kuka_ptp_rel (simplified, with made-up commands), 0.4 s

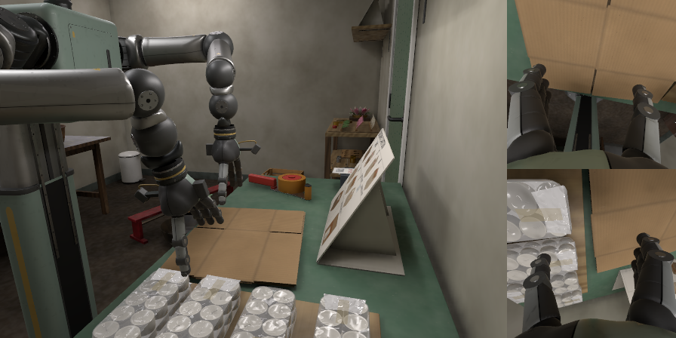R joints 45 66 -54 114 -74 -16 44, 479 -299 117, 20 20 -96, 9 97 23, 126, tips 0 -75 145, 23 74 147, 0 74 147, -23 74 147. L joints 94 6 -109 92 -71 3 -95, 485 -17 129, 0 0 -100, 0 -100 0, 126, tips 0 76 145, 23 -74 147, 0 -74 147, -23 -74 147. Torso joints 784. Base. Camera 671 -892 427, -12 96 -26, 99 12 -3

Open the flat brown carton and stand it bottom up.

R: PTP_REL {A1 11.32, A2 -3.54, A3 -11.38, A4 -0.06, A5 1.96, A6 -1.54, A7 3.88}
L: PTP_REL {A1 0.04, A2 -0.02, A3 0.04, A4 0.06, A5 -0.05, A6 0.00, A7 0.07}
